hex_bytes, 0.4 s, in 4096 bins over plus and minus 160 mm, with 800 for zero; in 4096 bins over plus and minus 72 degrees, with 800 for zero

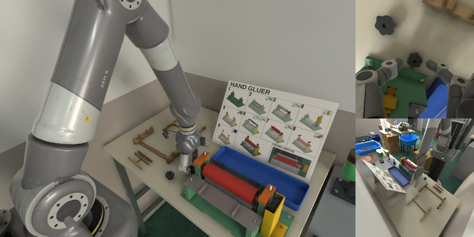R -11 621 596, 0 100 0, 41 0 91, 47, tips 0 -36 176, 30 125 157, 0 34 178, -30 124 158. Base. Camera 1518, -6 55 83, 99 10 0

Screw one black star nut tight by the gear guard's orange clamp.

7FE8068C9800800800AD2800800800800800800800800800800800800800800800
